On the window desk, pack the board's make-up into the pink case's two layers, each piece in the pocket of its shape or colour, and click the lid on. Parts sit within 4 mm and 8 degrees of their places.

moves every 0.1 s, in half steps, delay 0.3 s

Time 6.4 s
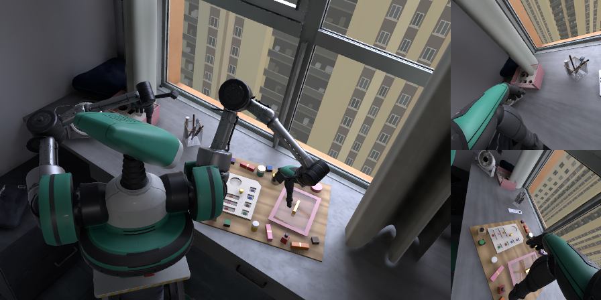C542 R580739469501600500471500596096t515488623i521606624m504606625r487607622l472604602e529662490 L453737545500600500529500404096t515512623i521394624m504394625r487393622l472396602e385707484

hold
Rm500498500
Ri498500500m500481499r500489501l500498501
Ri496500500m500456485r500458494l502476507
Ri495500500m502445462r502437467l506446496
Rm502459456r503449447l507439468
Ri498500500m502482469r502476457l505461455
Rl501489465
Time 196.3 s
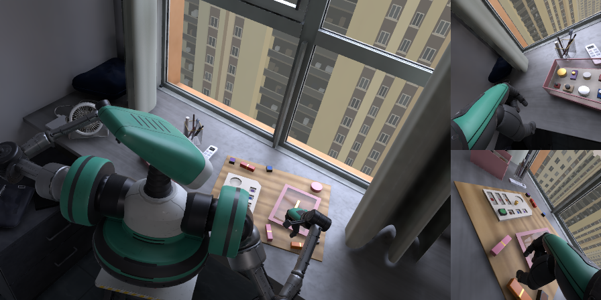C542 R601794466500600501483499599018t515524624i515571626m506543574r490540566l478539560e568767374 L429754537500600500499500400023t515479624i515427626m507456574r490460566l478461560e361726464

R530520480498522500500
R519516489500514498500
R508508495
hold
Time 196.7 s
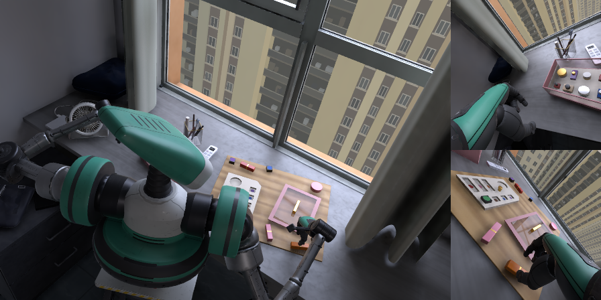C542 R609797461500600500504500600018t515524624i515571626m506543574r490540566l478539560e564768372 L429754537500600500499500400023t515479624i515427626m507456574r490460566l478461560e361726464

hold
hold
R500514500498500500500
R500526500
R500534500
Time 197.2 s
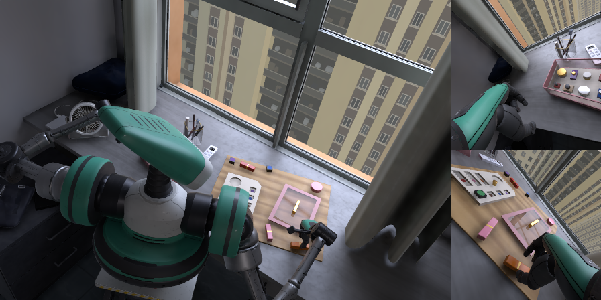C542 R611798460500600500507500600018t515524624i515571626m506543574r490540566l478539560e562769372 L429754537500600500499500400023t515479624i515427626m507456574r490460566l478461560e361726464

R500530500
R502520500
hold
hold
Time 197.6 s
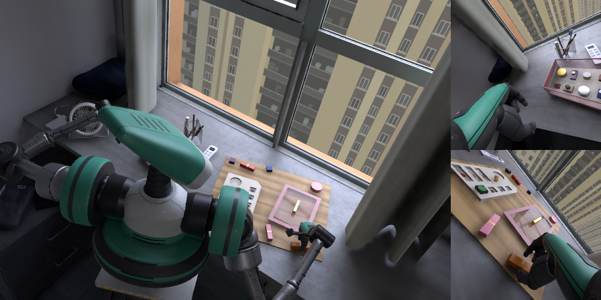C542 R611804460500600500507500600018t515524624i515571626m506543574r490540566l478539560e561769372 L429754537500600500499500400023t515479624i515427626m507456574r490460566l478461560e361726464

hold
Rt500505500i500494500
hold
Rt500505500i500494500
Rt500504500i500494500
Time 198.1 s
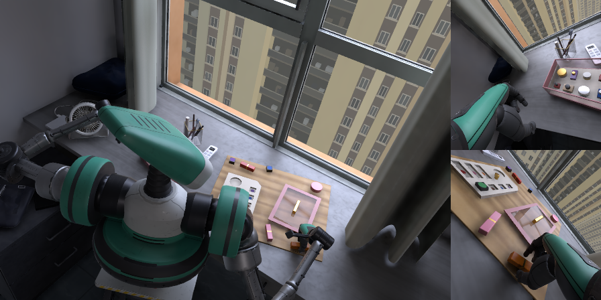C542 R611805460500600500507500600017t515524624i515570626m506543574r490540566l478539560e561770372 L429754537500600500499500400023t515479624i515427626m507456574r490460566l478461560e361726464

Rt500504500i500494500
Rt499504500i500494500
Rt500501500i500496499
Rt500506498i501492497m500500498r500500498l501500498
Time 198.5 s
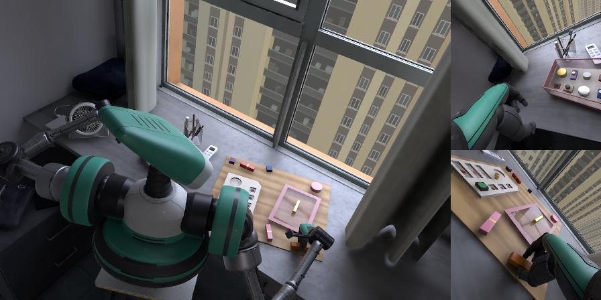C542 R611805460500600500507500600008t515530625i515563626m506543574r490540566l478539560e561770372 L429754537500600500499500400023t515479624i515427626m507456574r490460566l478461560e361726464

Rt501507498m500500497r500500497
Rt501510498i501492498m500500497l501500497
Rm500500497r500500497
Rt501509498m500500497r500500497l500500498
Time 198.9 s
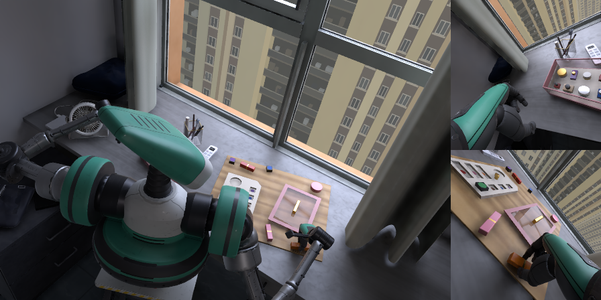C542 R611805460500600500507500600007t515530625i516560625m506544573r490540564l479539558e561770372 L429754537500600500499500400023t515479624i515427626m507456574r490460566l478461560e361726464

Rm500500497l500500498
Rm500500497r500500497l500500498
hold
Rm500500497r500501498l501501498
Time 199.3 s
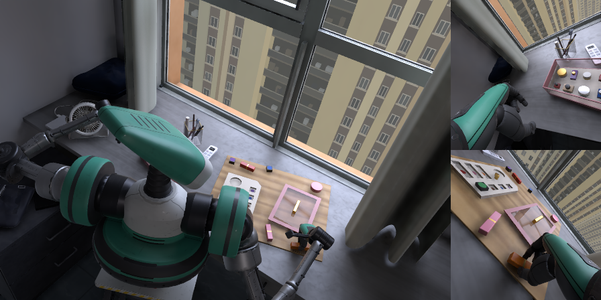C542 R611805460500600500507500600007t515531625i515561626m506544568r490540560l479539555e561770372 L429754537500600500499500400023t515479624i515427626m507456574r490460566l478461560e361726464

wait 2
R500492500m500501498r500501499l500501499
R498476500
R496462504
R489456509498502502500
R474458522498504502500
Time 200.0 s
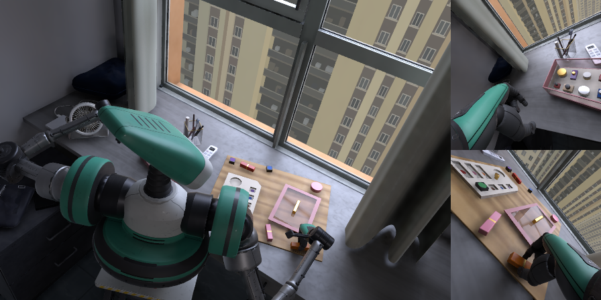C542 R611804460500600500507500600007t515531625i515561626m506545565r490541558l479541553e561769372 L429754537500600500499500400023t515479624i515427626m507456574r490460566l478461560e361726464

R455462541496504502500
R437470557494506504500
R425478566492508503500
R418484570492508503500
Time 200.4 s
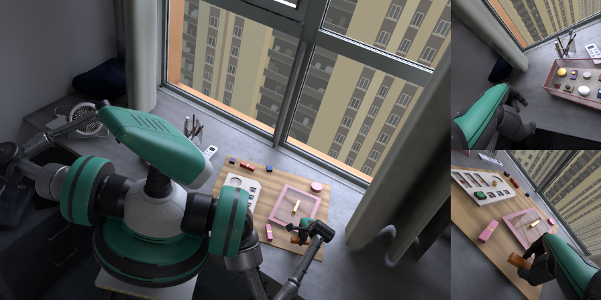C542 R607796463500600499509501600007t515531625i515561626m506545564r490541558l479541552e564769373 L429754537500600500499500400023t515479624i515427626m507456574r490460566l478461560e361726464

R418486574494508504500e530512556
R418490574494508506500e531514567
R418494574494508506500e530512575
R418498572492508505500e528512580
